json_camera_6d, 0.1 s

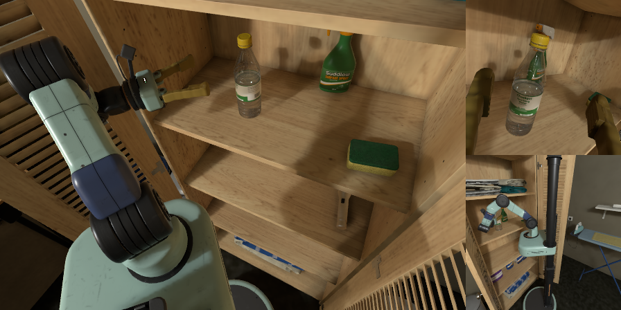R -79 -174 552, 93 -35 14, 36 71 -60, 100. Camera 1611, -11 -61 -78
{"arm": {"position": [-0.079, -0.174, 0.552], "rotation": [-0.109, -0.608, -0.786, 0.359, 0.713, -0.601], "gripper": 0.100}}

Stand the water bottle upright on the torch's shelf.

{"arm": {"position": [-0.074, -0.173, 0.559], "rotation": [-0.108, -0.608, -0.787, 0.360, 0.714, -0.601], "gripper": 0.100}}
